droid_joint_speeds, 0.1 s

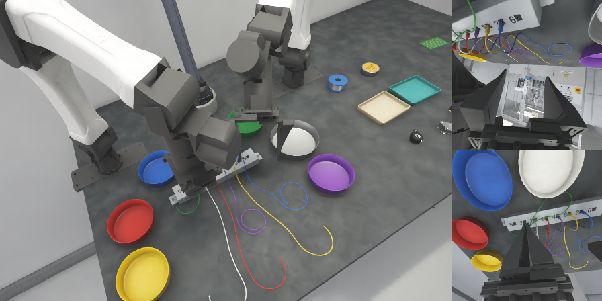R joints 36 5 112 65 88 36, 241 -131 68, -5 1 -100, 0 100 1, 4. L joints 57 -6 131 7 110 16, 304 9 88, 67 -41 -62, 53 85 1, 75. Camera 586 -179 539, -58 24 -78, 48 87 -9

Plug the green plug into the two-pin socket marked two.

[0.00, 0.00, 0.12, -0.14, 0.00, -0.01, 1.00, 0.00, 0.00, 0.00, 0.00, 0.00, 0.00, 0.00]
